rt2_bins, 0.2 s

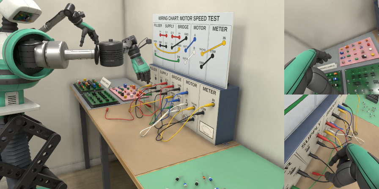R 588 -289 180, 36 17 -92, -29 -91 -28, 8, tips 15 31 124, 16 63 125, 6 44 72, -10 40 64, -21 39 58. L 512 113 353, 0 0 -100, -100 0 0, 96, tips 15 12 123, 21 -106 124, 4 -106 125, -13 -107 122, -28 -104 102. Base. Camera -320 -1164 510, 67 67 -31, 70 -71 -1

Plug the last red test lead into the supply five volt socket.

0 105 139 124 114 141 141 225 128 128 128 128 128 128 128 128 129 128 128 129 128 128 129 128 128 128 128 128 128 0 128 128 128 128 128 128 128 128 128 128 128 128 128 128 128 128 128 128
